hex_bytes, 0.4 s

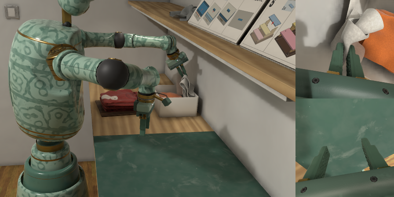R 17 551 1149, 0 100 0, -22 0 -98, 60. L 227 489 1724, 50 86 11, -84 51 -16, 8. Base. Camera 693, 2 35 94, 100 -5 0

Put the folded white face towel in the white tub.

800800800800800800754805A1A7EB6C1800803F58800800800
